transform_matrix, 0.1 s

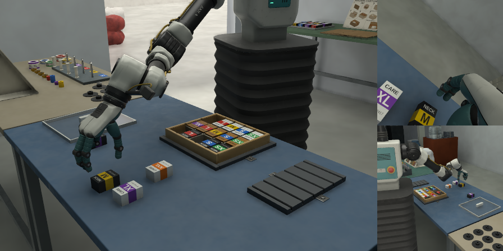R 433 -679 75, 0 0 -100, 42 -91 0, 71, tips 15 4 124, 24 89 125, 7 90 125, -10 41 66, -21 39 60. Base. Camera 1292 -729 499, -88 28 -38, 31 95 -2
matrix: 0.909 0.416 -0.001 0.433 0.416 -0.909 0.003 -0.679 0.000 -0.003 -1.000 0.075; gripper: 0.071; thumb: 0.015 0.004 0.124; index: 0.024 0.089 0.125; middle: 0.007 0.090 0.125; ring: -0.010 0.041 0.066; little: -0.021 0.039 0.060
base: 0.000 0.000 0.000

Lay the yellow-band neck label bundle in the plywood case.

matrix: 0.910 0.416 -0.001 0.434 0.416 -0.910 0.001 -0.679 0.000 -0.002 -1.000 0.068; index: 0.024 0.090 0.125; ring: -0.010 0.041 0.065; little: -0.022 0.039 0.059
